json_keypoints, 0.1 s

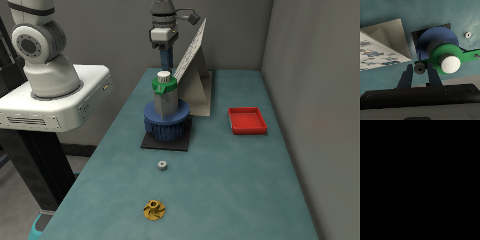R 433 42 217, 0 0 -100, -11 -99 0, 31. Base. Camera 581 -628 491, -14 81 -57, 99 15 -3
{"arm": {"points": [433.0, 41.6, 336.5, 436.1, 66.8, 216.5, 430.3, 16.6, 216.5]}, "base": [0.0, 0.0, 0.000]}

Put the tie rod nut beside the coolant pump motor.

{"arm": {"points": [433.0, 41.7, 336.5, 438.6, 66.4, 216.5, 427.8, 17.0, 216.5]}, "base": [0.1, 0.0, 0.000]}
